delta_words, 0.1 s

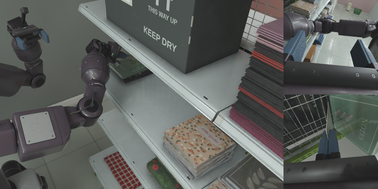R -96 668 1134, 71 50 49, -42 86 -28, 0. L -450 499 958, 68 7 -73, -72 -4 -69, 94. Camera 1788, 0 64 77, 100 0 0

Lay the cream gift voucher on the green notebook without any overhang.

R right 1 down 12 away 29 tipaway 0 L right 0
